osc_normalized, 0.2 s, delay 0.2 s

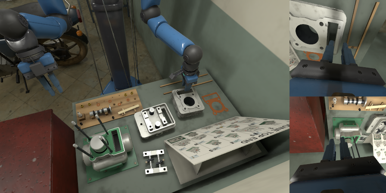R 448 -198 276, 39 16 -91, -39 92 0, 17. L 367 366 84, -1 12 -99, -100 -7 0, 25. Base. Camera 803 72 714, -54 9 -84, 15 99 1

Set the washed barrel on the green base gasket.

[0.000, 0.000, 0.000, 0.000, 0.000, 0.000, 0.64, -0.003, 0.006, -0.121, 0.000, 0.000, 0.000, 0.46, 0.000, 0.000, 0.000]
